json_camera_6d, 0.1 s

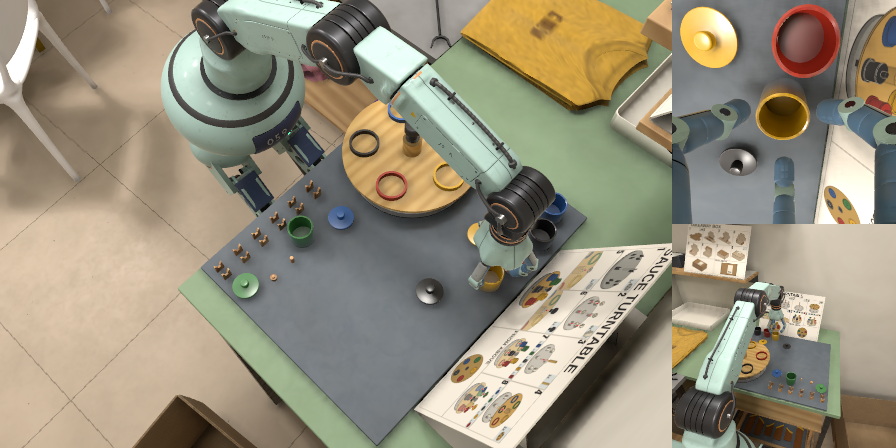R 282 75 1157, 6 44 90, 26 86 -44, 58, tips 0 -37 146, 32 18 146, -32 19 147. Base. Camera 1171, -7 -44 -89
{"arm": {"position": [0.282, 0.075, 1.157], "rotation": [0.964, -0.258, 0.058, 0.257, 0.860, -0.442], "gripper": 0.058, "thumb": [0.000, -0.037, 0.146], "index": [0.032, 0.018, 0.146], "middle": [-0.032, 0.019, 0.147]}, "base": [0.000, 0.000, 0.000]}

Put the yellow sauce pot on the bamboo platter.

{"arm": {"position": [0.282, 0.076, 1.160], "rotation": [0.967, -0.251, 0.054, 0.248, 0.861, -0.443], "gripper": 0.059, "thumb": [0.000, -0.038, 0.146], "index": [0.032, 0.019, 0.146], "middle": [-0.032, 0.019, 0.147]}, "base": [0.000, 0.000, 0.000]}
